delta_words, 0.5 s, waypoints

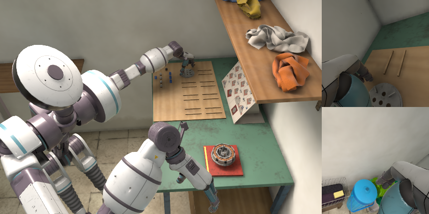R 84 893 507, 0 100 0, 75 0 -66, 119, tips 21 -14 152, 30 130 154, 6 130 155. L 144 1301 1740, -1 100 0, -69 -1 -73, 79, tips 21 11 153, 21 -122 155, 8 -54 93. Base. Camera 1351, -3 69 72, 100 4 0

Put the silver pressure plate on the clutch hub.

R right 0 tipaway 0t500500500 L down 16 close 1t500498501i500497499m500500500 B500501500
